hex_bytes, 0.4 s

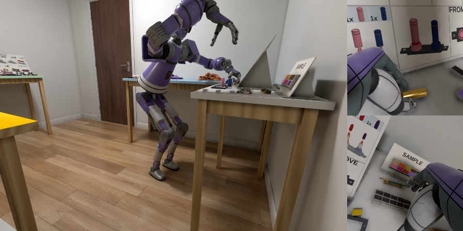R 242 -147 862, 0 100 0, 78 0 -62, 96, tips 15 -12 123, 21 106 124, 4 106 125, -13 107 122. L 439 65 1221, -34 79 -51, -83 0 56, 10, tips 17 -30 125, 16 -67 125, 6 -43 74, -10 -40 66. Base. Camera 929, 1 26 97, 100 -2 0

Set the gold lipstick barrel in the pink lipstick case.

800800800800800800000800800800800800800800800800800800800800800800800800800FFF7F97B180480785E805800800800800800800800800800
